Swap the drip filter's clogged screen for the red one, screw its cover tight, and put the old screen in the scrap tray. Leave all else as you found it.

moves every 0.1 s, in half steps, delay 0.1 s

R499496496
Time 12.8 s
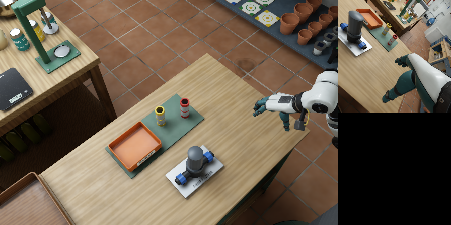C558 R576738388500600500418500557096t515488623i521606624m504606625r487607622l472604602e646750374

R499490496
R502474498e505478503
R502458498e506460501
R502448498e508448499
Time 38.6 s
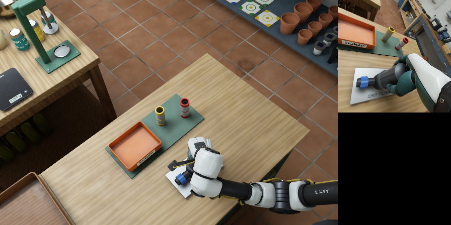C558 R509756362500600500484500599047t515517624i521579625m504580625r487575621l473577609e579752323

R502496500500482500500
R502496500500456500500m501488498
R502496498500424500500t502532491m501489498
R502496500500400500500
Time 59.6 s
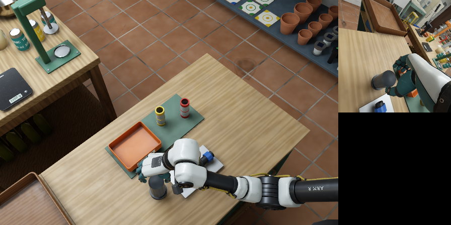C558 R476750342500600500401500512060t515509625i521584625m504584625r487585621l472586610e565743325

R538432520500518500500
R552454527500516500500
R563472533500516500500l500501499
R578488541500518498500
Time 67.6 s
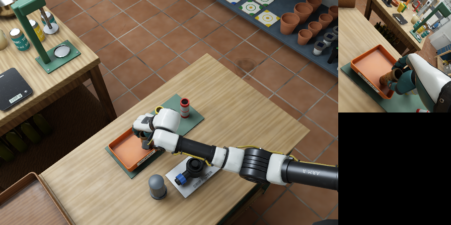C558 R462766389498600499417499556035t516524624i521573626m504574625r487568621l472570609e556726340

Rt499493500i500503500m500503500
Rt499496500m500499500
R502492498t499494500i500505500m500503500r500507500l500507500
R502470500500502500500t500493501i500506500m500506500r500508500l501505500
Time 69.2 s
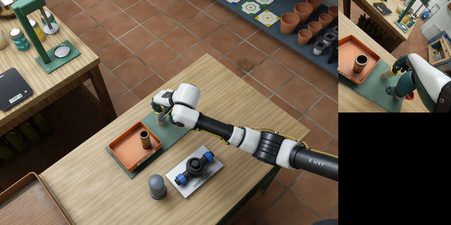C558 R486753411499600500428500570058t515510624i521583626m504584625r487584621l472586609e574728360

R575498568500514500500
R565498557500512500500
R553498543500508500500
R531498523
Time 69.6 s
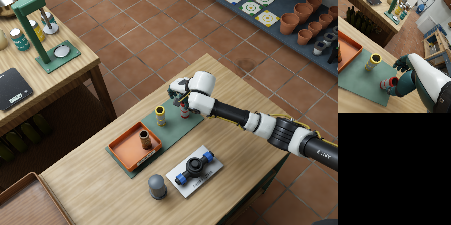C558 R499754424500600500434500576058t515510624i521583626m504584625r487584621l472586609e586725369

R514496508
hold
hold
R501522496
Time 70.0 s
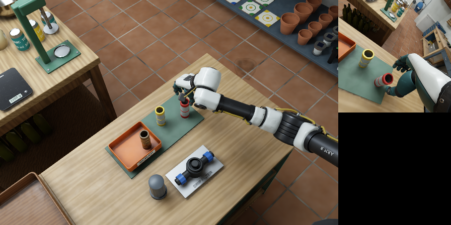C558 R502754426500600499435500576058t515510624i521583626m504584625r487584621l472586609e588725371

R501548494t500506500i500495500m500495500r500495500l500495500
R501564494
R501558496i500495500m500495500r500495500l500495500
R502536498t500504500i500498500m500499500l500498500
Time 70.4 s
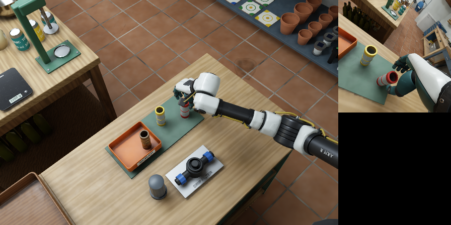C558 R501763426500600499435500576049t515515624i521579626m504579625r487580621l472581609e588728368

Rt500509499i500495499m500498499
Rt500502500i500498500m500499500
R504496497t500503500i500494500m500494500r500494500l500494500
Rt500508500i500490500m500489500r500488500l500488500
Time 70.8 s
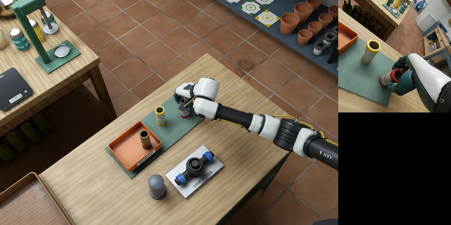C558 R501767426500600499435500576041t515520624i521575625m504577625r487578622l472579609e588729367

Rt500509500i500495500m500488500r500488500l500489500
Rt500498500i500499500m500495500r500495500l500495500
Rt500505499i499496499m501500500r500497500l500497500
R502496498t501519495i499489497m501498498
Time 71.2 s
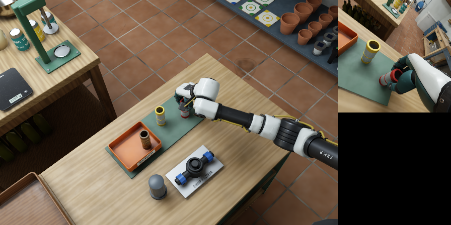C558 R502767426500600500435500576033t515521625i521570626m503569626r487566622l472568609e588729367

Rt503531490i499484495m501495497
Rt503531489i499483495m500492497
Ri499481495m500490497r500498500l500499500
Rt503529490i499480494m500489497
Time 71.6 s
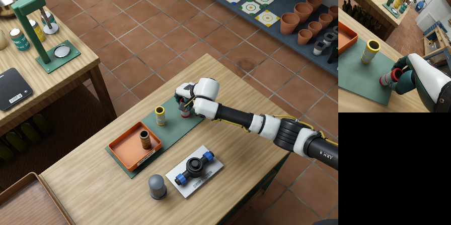C558 R502767426500600499435500576029t515526624i521570625m504571625r487565622l472566609e588729367

hold
Ri500480494
hold
hold
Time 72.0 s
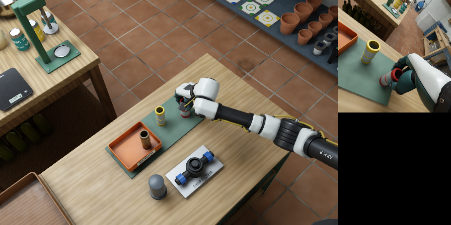C558 R502767426500600499435500576029t515526624i521569626m503571625r487563622l472566609e588729367

R502472498t503527491i499481495
R501446496500496500500
R502418489502492500500
R504412479500490500500t503526492i499483495m501490497
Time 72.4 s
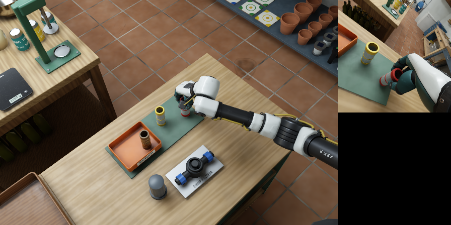C558 R501761425500600500434500575029t515526624i522569626m504570625r487563622l472566609e589727370

R506418466500490500500t503525492m501491497
R508436454500490500500
R509462435500488500500t503524492m500491497
R512480419500488500500
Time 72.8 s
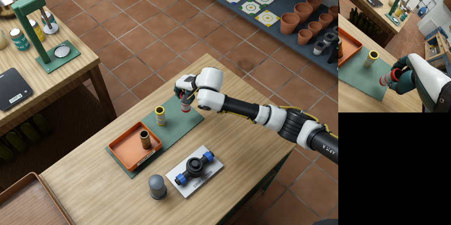C558 R502747419500600500429499570029t515525624i522569626m504571625r487563622l472566609e594723374

R513492402498488500500
R513496392498486498500
R512498388498486498500
R514498386500486500500
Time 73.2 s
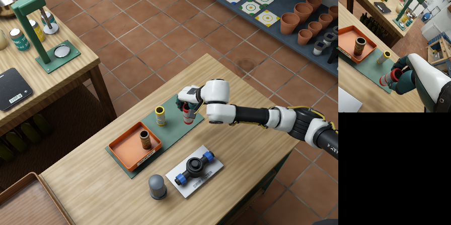C558 R505746400500600500423500564029t515525624i522569626m504570625r487563622l472566609e600726374

R514498386500486500500
R514500386498484500500
R511500390498486498500
R511500394500486498500
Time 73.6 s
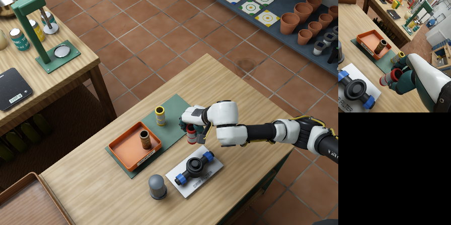C558 R508746378499600500417499556029t515525624i522569626m504570625r487563622l472566609e600735366

R508498409500488500500
R506496432500492500500
R503496461
R501498484
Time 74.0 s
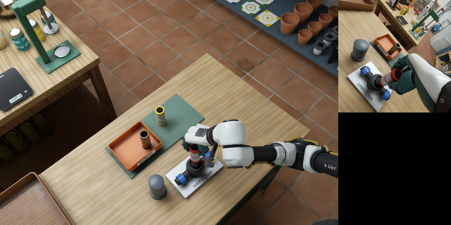C558 R510746362500600500414499550029t515525624i522569626m504570625r487563622l472566609e596745353

R501498496
R502498498498498500500
hold
hold
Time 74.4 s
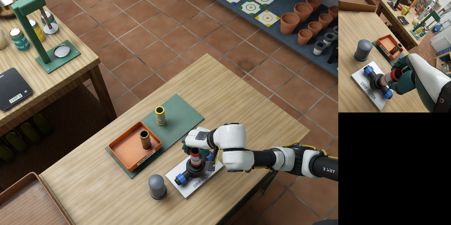C558 R510746361500600499413500550029t515525624i522569626m504570625r487563622l472566609e596745354

hold
hold
hold
R497498496
hold
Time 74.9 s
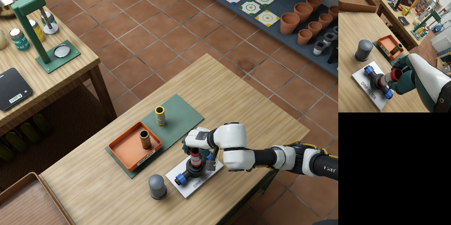C558 R510746361500600499413500549029t515525624i522569626m504570625r487563622l472566609e596745354

R497498496
hold
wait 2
R502500498
R504504497501500504500
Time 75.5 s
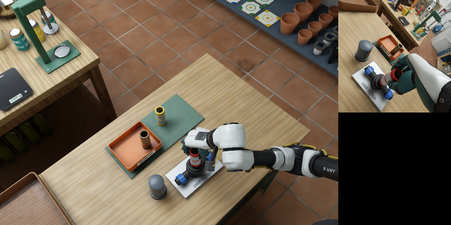C558 R509746361500600499413500549029t515525624i522569626m504570625r487563622l472566609e596746353

R504508499501500506500t504524493
R506508499499500508500
R504508497
R501510496
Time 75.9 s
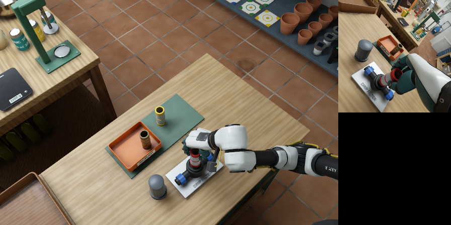C558 R510748361496600499413497549029t516525624i522569626m504570625r487563622l472566609e601745355

R499510496
R499510496
R500510498
R500510498
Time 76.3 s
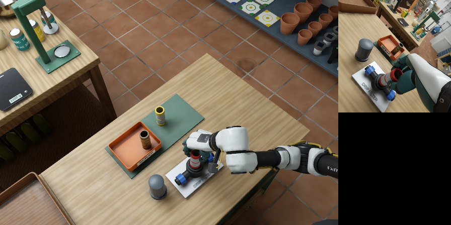C558 R510751361495600499413497550029t516525624i522569626m504570625r487563622l472566609e602746354

R502510498t502524493i498484495
R501508496
R501506496
hold
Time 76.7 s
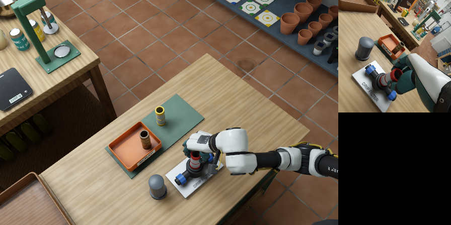C558 R510753361495600499413497549029t516525624i521569626m504570625r487563622l472566609e603747354

hold
Rt501515496i500490497m500495498
Rt500503500i500498500m500499500
Rt500498500i500502500m500502500r500502500l500502500
Rt500496500i500503500m500504500r500504500l500504500
Rt500492500i500507500m500507500r500510500l500511500
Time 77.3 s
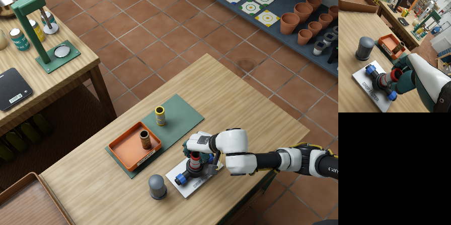C558 R510753361495600499413496549033t516523625i521571626m503571625r487564622l472567609e603747354

R500498498t499493500m500507500r500510500l500512500
Rt499496500i500503500m500502500r500509500
Rt499500500
R500488498t499493500i500508500m501507500r500511500l500509500
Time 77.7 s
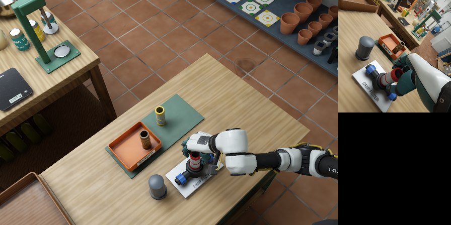C558 R510754361495600499413497550046t516516624i521577626m503577625r487576622l472579609e603747353

R500464498502494500500t500487500i500514500m501513500r500514500l500513499
R499444496502490500500t500488500r500512500
R499438496500486500500m500506500
R490446492500486498500
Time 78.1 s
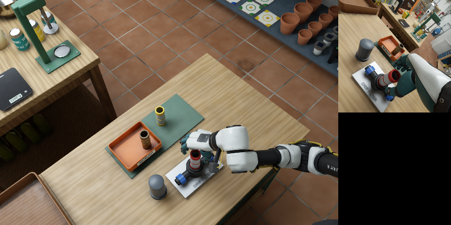C558 R510747361496600499411496546070t515505625i521590626m504589625r487590622l472592608e601742359

R475458484500484498500
R452472472500482498500
R430482462502478498500
R414490452502474498500
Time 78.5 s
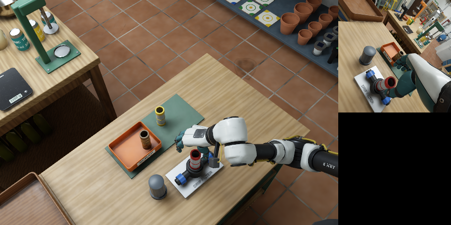C558 R504740358497600499406498535072t515503625i521590626m504590625r487591622l472592608e587744351

R407496446502472498500
R409500445502470500500
R416506452502472500500
R430516460502476500500
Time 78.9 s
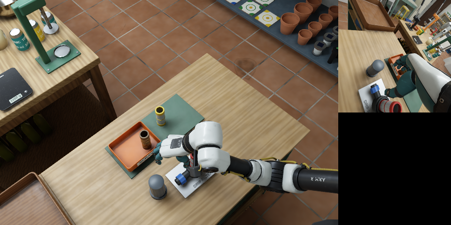C558 R486740348499600499401499516072t515503625i521590626m504590625r487591622l472592608e568742333

R446532469502480500500
R463546476500480500500
R479554485500482500500
R491550494500486500500
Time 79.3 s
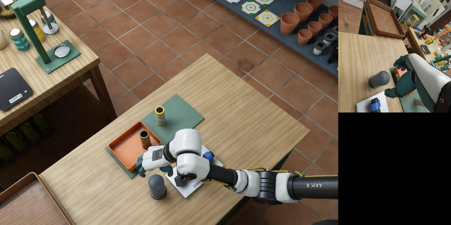C558 R475747342500600499400500501072t515503625i521591626m504590625r487591622l472592608e565741328

R499528496500492502500
R502506498
hold
hold
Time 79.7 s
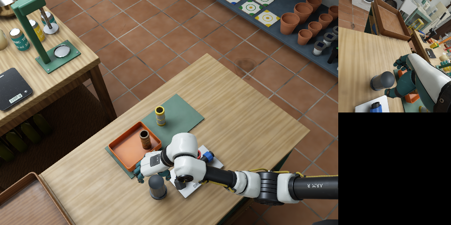C558 R474753342500600500400500496072t515503625i521591626m504590625r487591622l472592608e566742328

hold
hold
hold
R504496499
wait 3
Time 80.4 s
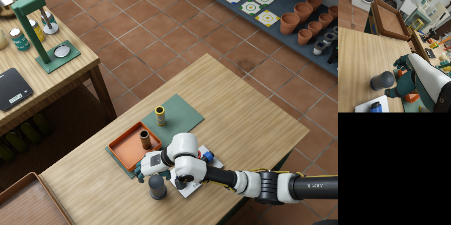C558 R475753342500600500400500496072t515503625i521591626m504590625r487591622l472592608e566742328

R505518495
R507542495
R505568495
R504574497t500504500i500497500m500495500r500495500l501496501
R502572498
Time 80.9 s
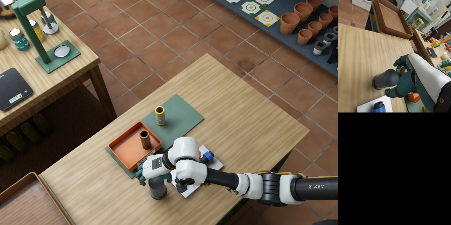C558 R475762342500600499400500496072t515503625i521590626m504590625r487590622l472592608e571746327

R502558498t500504500i500497500
R502534498i500497500
Rt500504500i500499500m500499500
Rt500501500i500498500m499500500
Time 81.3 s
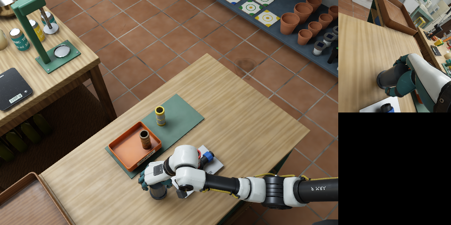C558 R475773342500600499400500496063t515508625i521586626m504585625r487586622l473588609e573748326

Rt500505500m500498500r500495500l500495500
Ri500497500m500495500l500496500
Rt500511500i500490500m500488500r500488500l500489500
Rt500511500i500489500m500488500r500488500l500489500
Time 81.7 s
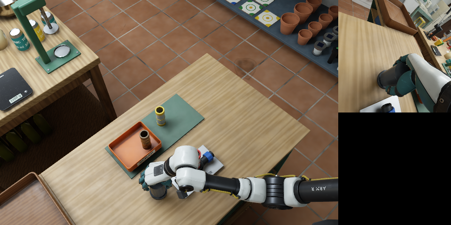C558 R475773342500600500400500496055t515513625i521584626m504582625r487581622l473583609e573748326

Rt500502500i500488500m500501500r500495500l500490500
Rt500509498i500498499m500497498l500499500
Rt501523495i500493498m500494498
Rt503535491i500487497m500491498
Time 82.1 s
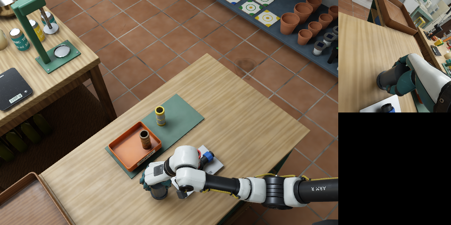C558 R475773342500600500400500496048t515515624i521578626m504578625r487574622l473574610e573748326

Rt502532492i499484497m501490498
Rt502532491i499481496m501486497r500497500l500498500
hold
hold
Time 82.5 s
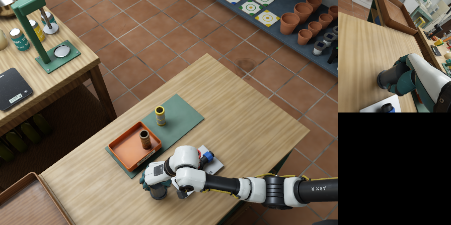C558 R475773342500600500400500496046t516518624i521579625m504579626r487572622l473574610e573748326

R502470498500492500500
R502440498500484500500
R502412498502474500500
R504404497500464500500
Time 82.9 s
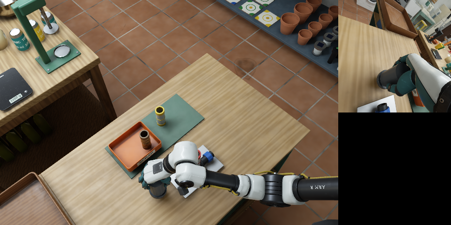C558 R475764342500600500401500487046t516518624i521579625m504579626r487571622l473573610e570745329

R502396500500460500500
R502394500500458500500
R506396501500458500500
R513398502500458500500
